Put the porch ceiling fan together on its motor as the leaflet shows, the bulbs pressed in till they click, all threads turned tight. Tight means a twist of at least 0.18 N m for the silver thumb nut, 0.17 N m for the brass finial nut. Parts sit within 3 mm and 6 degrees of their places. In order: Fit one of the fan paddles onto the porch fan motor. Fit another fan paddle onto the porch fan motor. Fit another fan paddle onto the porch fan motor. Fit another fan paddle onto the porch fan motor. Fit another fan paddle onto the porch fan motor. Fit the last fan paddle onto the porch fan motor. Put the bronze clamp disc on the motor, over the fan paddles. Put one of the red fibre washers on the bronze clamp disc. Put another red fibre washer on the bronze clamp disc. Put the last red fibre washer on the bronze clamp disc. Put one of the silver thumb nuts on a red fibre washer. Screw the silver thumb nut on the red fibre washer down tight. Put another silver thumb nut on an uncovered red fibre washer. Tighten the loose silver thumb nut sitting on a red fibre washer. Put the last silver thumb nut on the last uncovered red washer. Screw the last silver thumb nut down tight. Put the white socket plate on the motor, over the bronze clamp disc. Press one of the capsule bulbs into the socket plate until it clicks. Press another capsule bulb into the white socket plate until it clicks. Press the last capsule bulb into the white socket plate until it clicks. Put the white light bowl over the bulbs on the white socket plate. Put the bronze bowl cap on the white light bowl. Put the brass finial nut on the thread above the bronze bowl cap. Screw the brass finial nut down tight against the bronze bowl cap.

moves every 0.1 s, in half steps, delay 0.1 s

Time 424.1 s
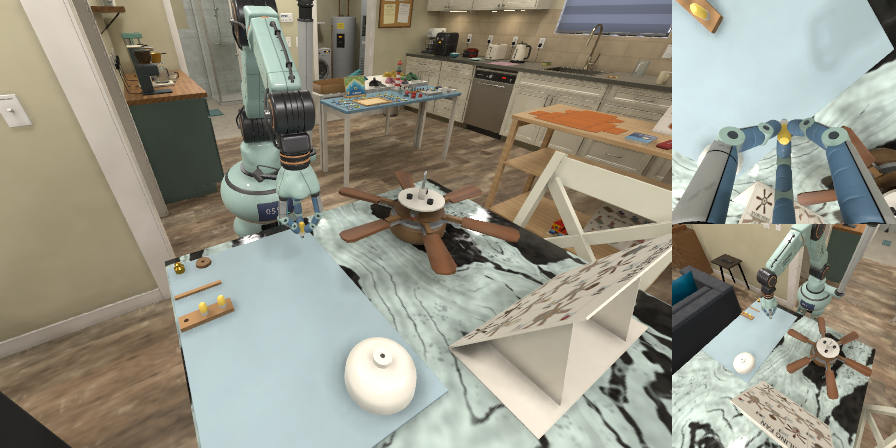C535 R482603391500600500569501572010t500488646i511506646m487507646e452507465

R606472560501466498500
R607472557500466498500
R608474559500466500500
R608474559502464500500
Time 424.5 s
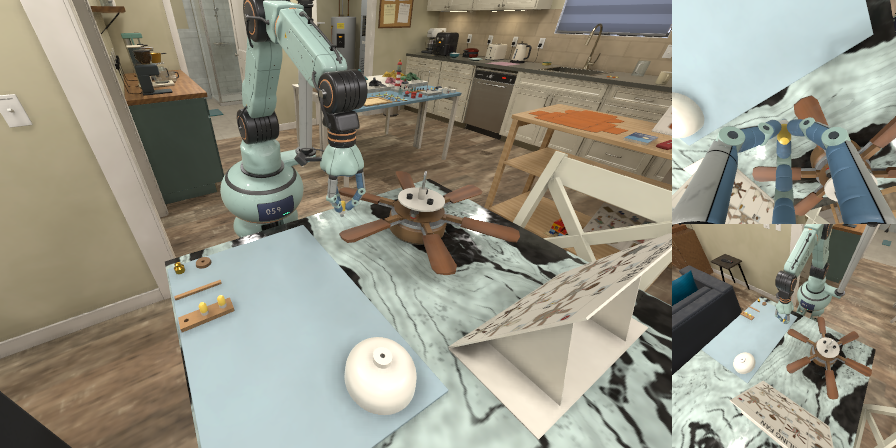C535 R506597404500600499548501588010t500488646i511506646m487507646e459506471

R606472560502464500500
R606472560501466498500
R606472560501466498500
R606474560501466498500
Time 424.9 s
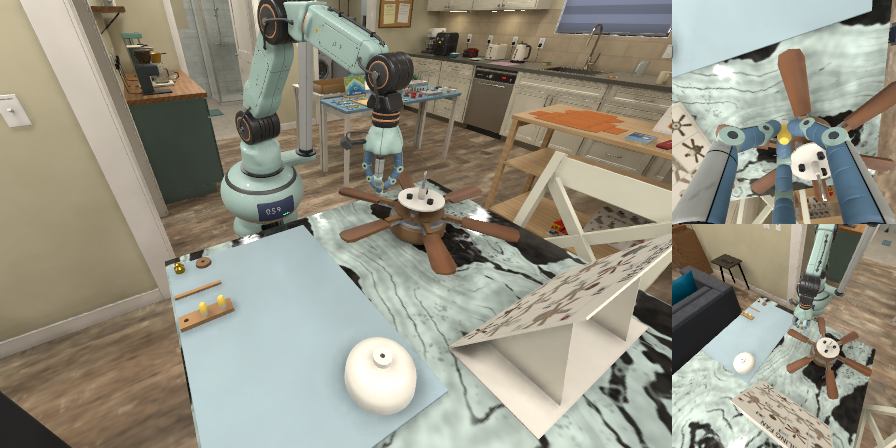C535 R529591417500600500523500597010t500488646i511506646m487507646e467507475

R606474558500466500500i488493493m514492492
R608474559500466500500
R606478560501466498500
R597494556501468498500
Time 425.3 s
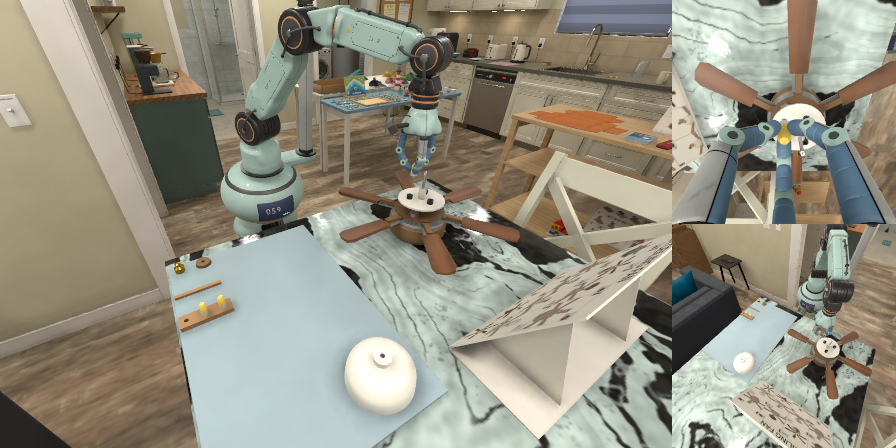C535 R553585430499600500497500600010t500488646i511506646m487507646e479513477

R582516545500474500500
R550550526500484500500
R518578508
R502576500
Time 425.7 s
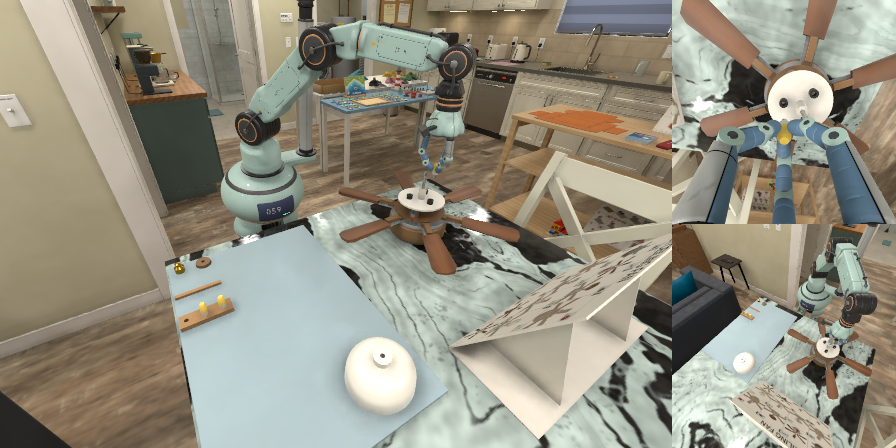C535 R568592438499600500481500598010t500488646i511506646m487507646e491522479

R498556500
R498530500
hold
hold
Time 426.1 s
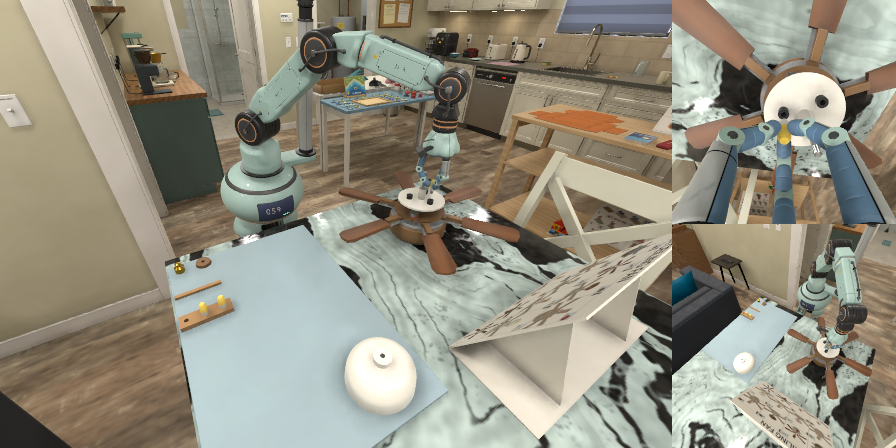C535 R568602438499600500481500598010t500488646i511506646m487507646e492523478

hold
R502510500
R504520499
R502522500
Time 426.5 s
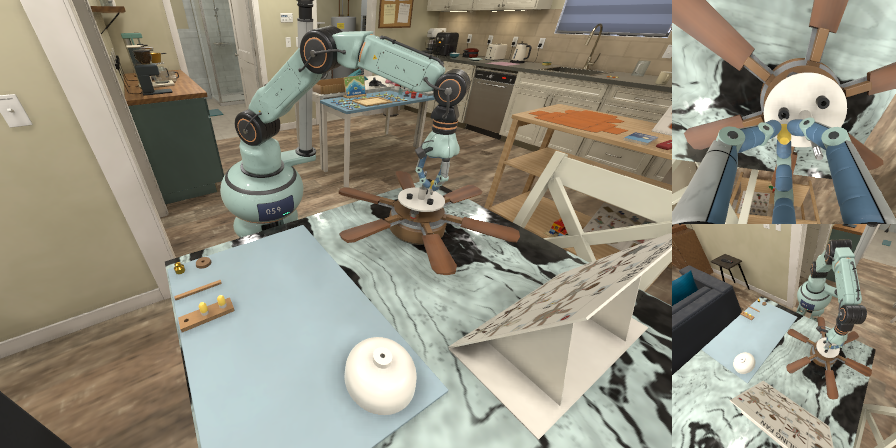C535 R568603438500600500481500598010t500488646i511506646m487507646e492523478

R500520500
R500516500
R502514500
R500512500
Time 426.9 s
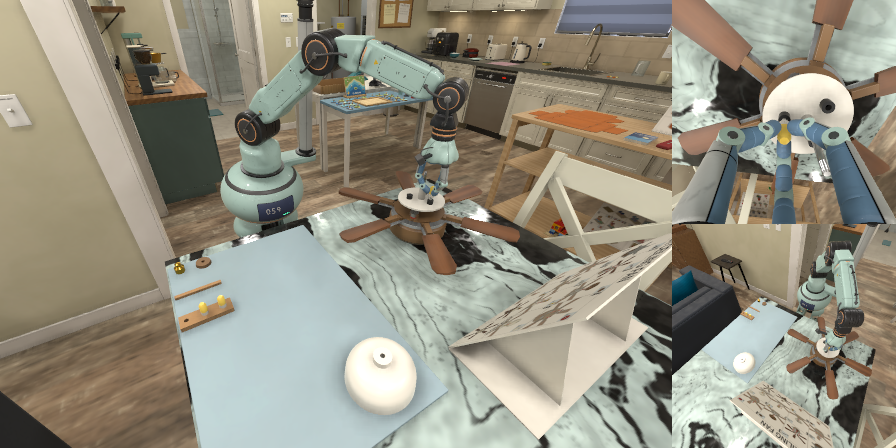C535 R568607438500600500481500598010t500488646i511506646m487507646e493525477

R500508500
hold
R500502500
hold
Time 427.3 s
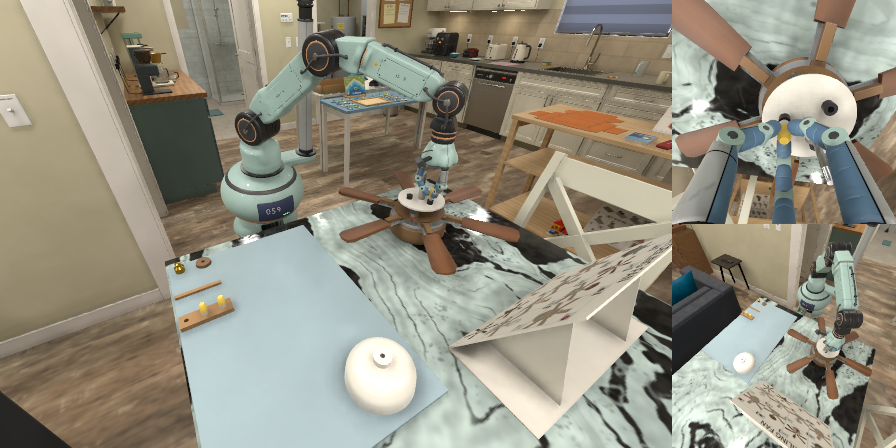C535 R568609438500600500481500598010t500488646i511506646m487507646e494525477

hold
R500502500t500512494i485491491m517489489
R500504500t500519489i477486483m525485481
R500508500t500521487i474485480m528483478
R500512500t500522487
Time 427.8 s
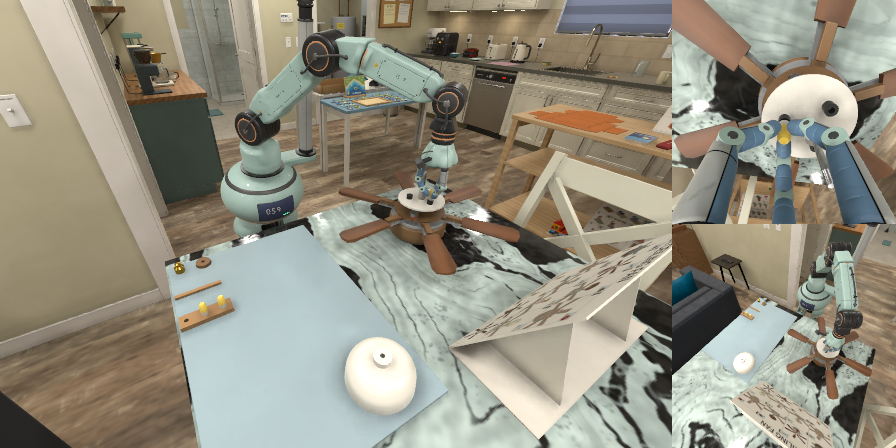C535 R568610438500600500481500598010t500488646i511506646m488507646e494525477

R500514500
R500520500m527484479
R500526500
R500530500t500522487m527485481
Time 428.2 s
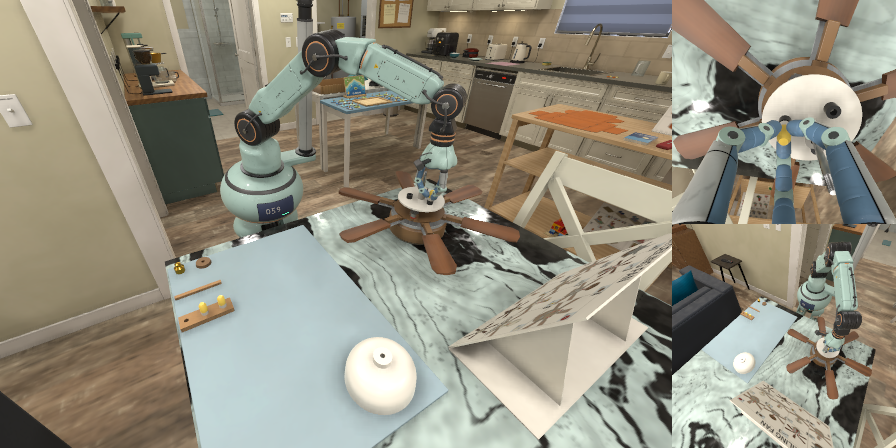C535 R568610438500600500481501598009t500488646i511506645m488507645e494525477

hold
hold
R500520500
R500510500
R500504500
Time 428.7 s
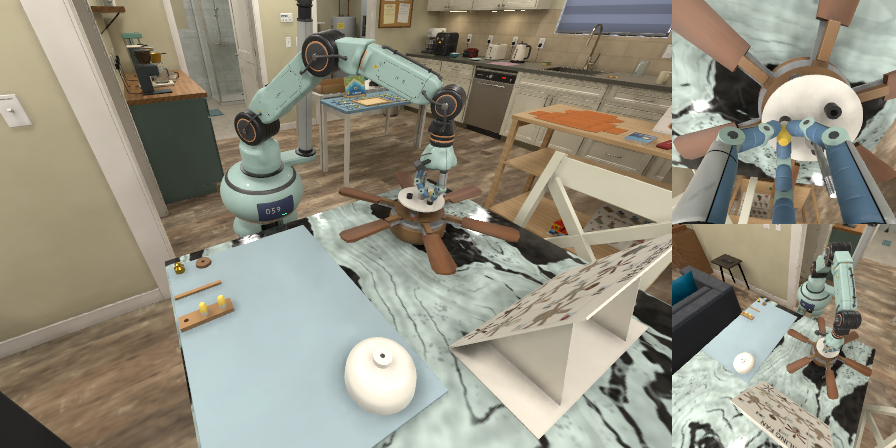C535 R568611438501600500481501598009t500488646i511506645m488507645e494525477

R500496500
R500492500500500500500
R500490500
R500492500i473485479m527484479
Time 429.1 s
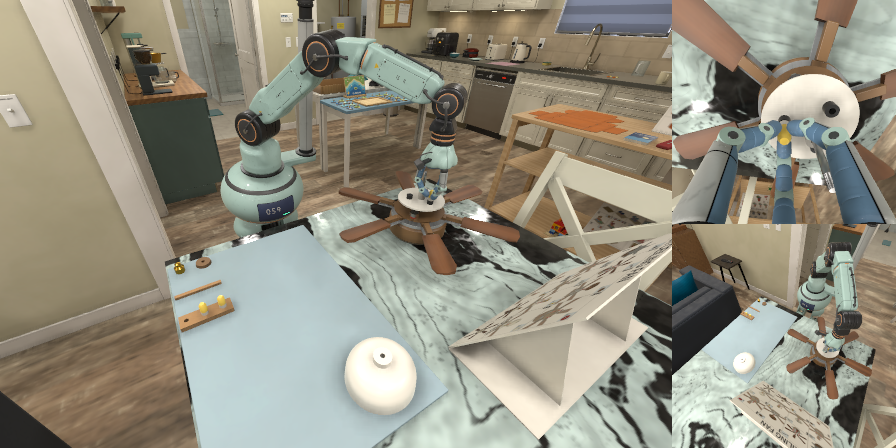C535 R568610438500600500481500598009t500489646i511506645m488507646e494525477

hold
hold
hold
R500502500500498500500
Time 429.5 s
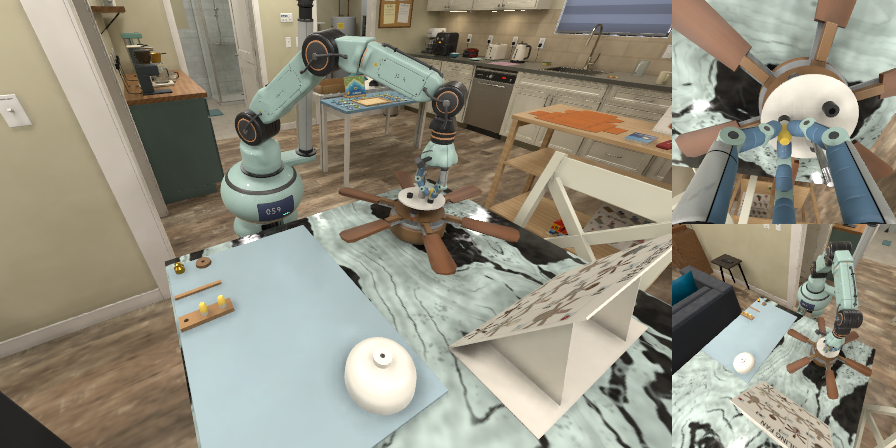C535 R568609438500600500481500598009t500489646i511506645m488507646e493525477

R500506500
R500508500
hold
R500502500
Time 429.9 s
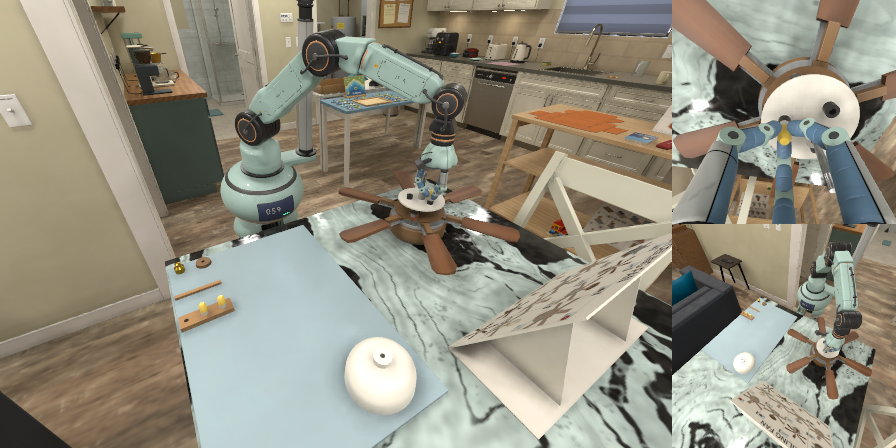C535 R568610438500600500480500598009t500489646i511506645m488507646e494525477

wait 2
Rt500511494i485491491m515491491
Rt500501500i499500500m501500500
Rt500498500i502501500m498501500
Rt500496500i503502500m497502500
Rt500496499i503502499m497502499
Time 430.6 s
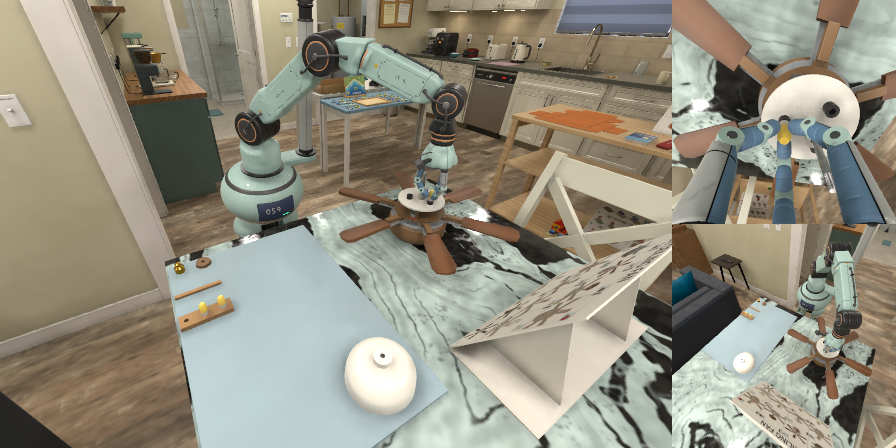C535 R568610438500600500480500598014t500486646i513507646m486508646e494525477

hold
Rt500498500i502501500m499501500
Rt500498501i502501501m499500501
Rt500498501m499500501
hold
Rt500498500
Rt500499500i501501500
hold
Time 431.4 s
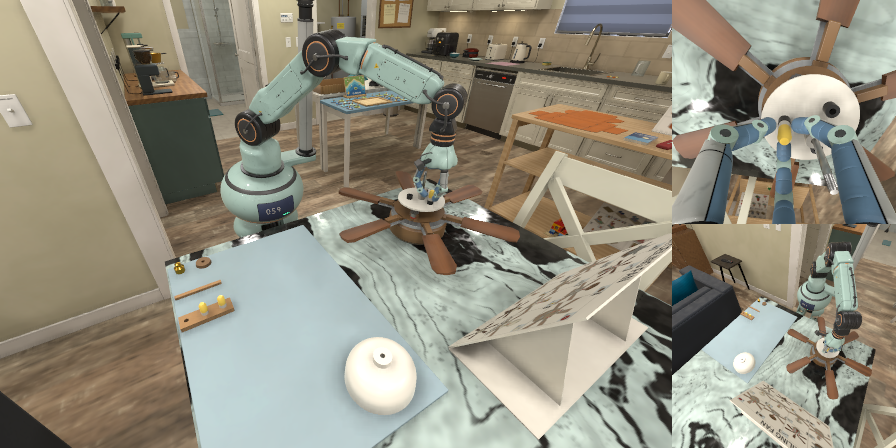C535 R568610438500600500480500598022t500480646i516509646m483510646e494525477

R500494500t500499500i502501500m499501500
R500482500
R500460500
R500434500
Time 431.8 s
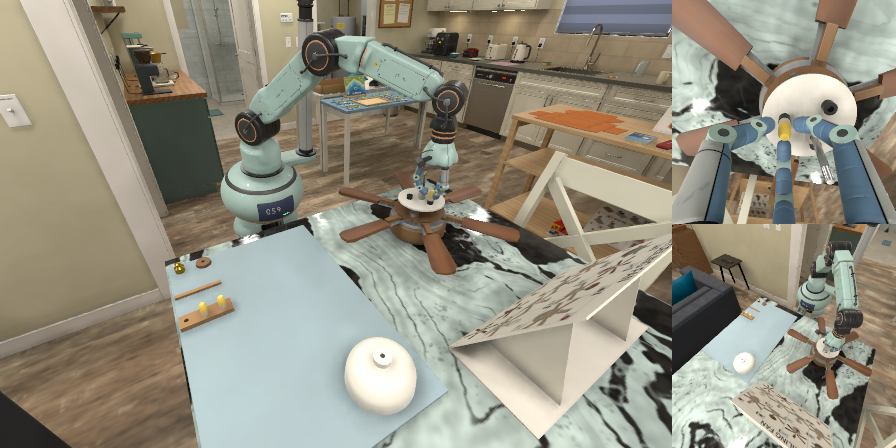C535 R568607438500600500480500598025t500479646i518510646m482510646e493525477

R493416496500502500500
R479408489500506500500
R450428474502516500500
R418464455502528501500
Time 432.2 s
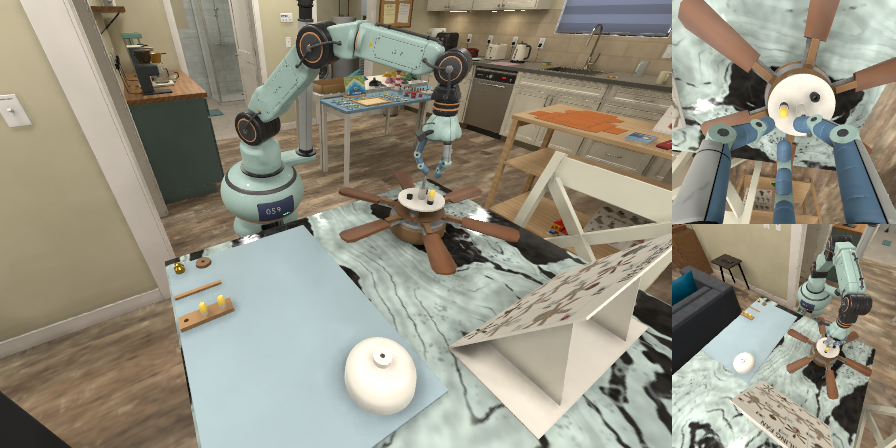C535 R565589436501600500484501599026t500479646i518511646m482511646e490521478

R399496443500534502500
R393512438500536500500
R392520439500536500500
R394522440500536502500
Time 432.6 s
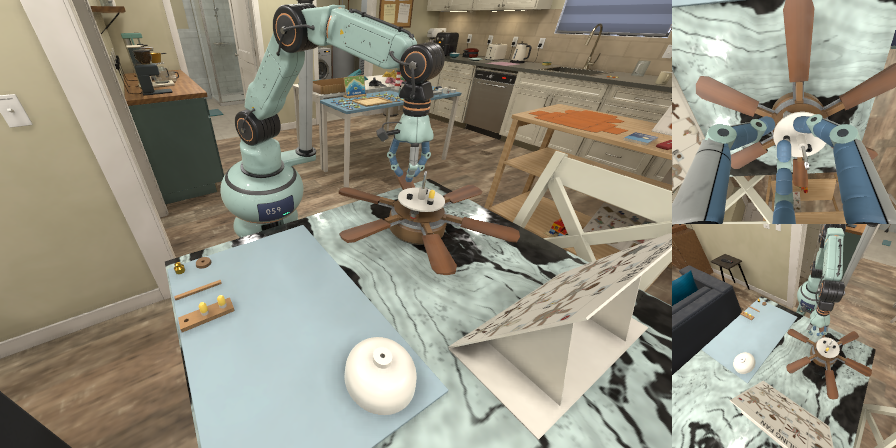C535 R543589424501600500510500600026t500479646i518510646m482511646e476511477

R394522440500536502500
R392524441499538502500
R392524441499538502500
R392522441500536500500
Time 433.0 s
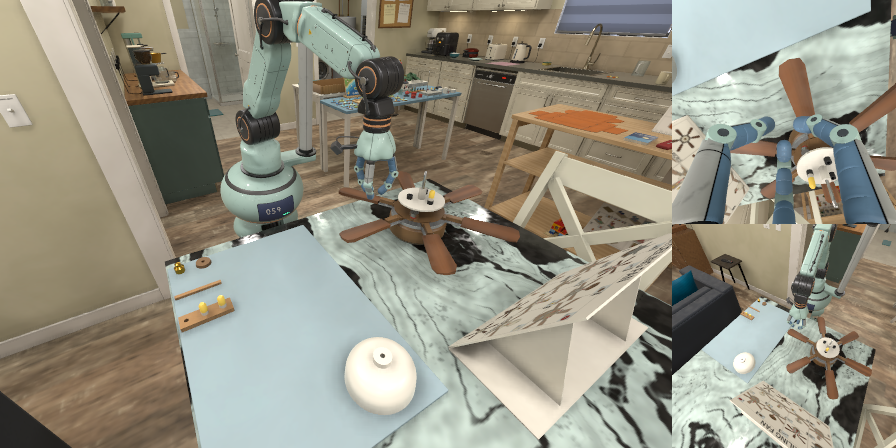C535 R519594411500600500537500593026t500479646i518510646m482511646e465507474

R392522441500536500500
R394524440499536502500
R394524440499536502500
R392524441500536502500
